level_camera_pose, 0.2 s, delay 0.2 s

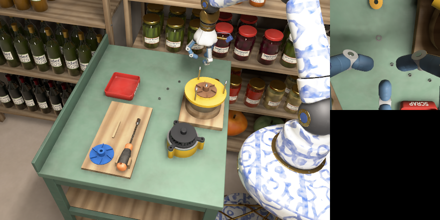R 175 752 981, -1 100 1, -67 0 -74, 33, tips 0 -25 133, 21 12 133, -21 12 133. Base. Camera 879, 2 73 68, 100 -3 0
R544688495499600501433500426033t500500500i500500500m500500500 B500500500

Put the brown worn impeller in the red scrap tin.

R544671478500600500433500425034
